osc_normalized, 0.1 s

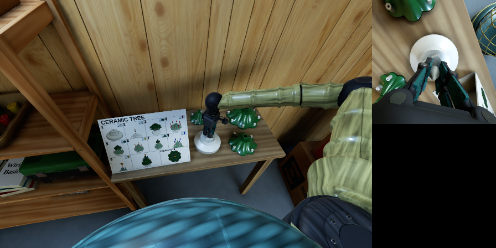R 631 -333 102, 1 0 -100, -54 84 0, 18. Base. Head -19 49. Camera 124 -26 848, 62 -21 -76, -32 -95 0

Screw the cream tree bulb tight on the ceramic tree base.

[0.000, 0.000, 0.000, -0.001, 0.002, -0.302, 0.76, 0.000, 0.000, 0.000, 0.000, 0.000]
